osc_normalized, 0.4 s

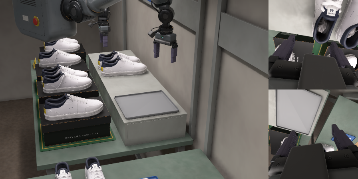R 331 -489 434, 0 0 -100, 0 -100 0, 94. L 567 225 307, -1 0 -100, -50 -86 0, 94. Base. Camera -949 -1500 1004, 66 63 -42, 69 -73 0

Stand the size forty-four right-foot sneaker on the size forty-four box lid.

[0.000, 0.000, 0.000, 0.000, 0.000, 0.000, -1.00, 0.212, -0.336, -0.076, 0.000, 0.000, 0.000, -1.00, 0.000, 0.000, 0.000]
